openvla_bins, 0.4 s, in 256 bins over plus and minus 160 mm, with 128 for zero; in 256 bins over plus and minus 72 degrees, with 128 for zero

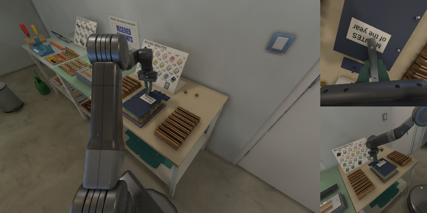R -75 -120 922, 1 70 71, -98 -13 14, 17. Base. Head -44 45. Camera 1462, 0 -70 -71

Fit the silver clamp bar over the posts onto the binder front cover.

95 150 112 128 157 158 1 128 128 128 128 128
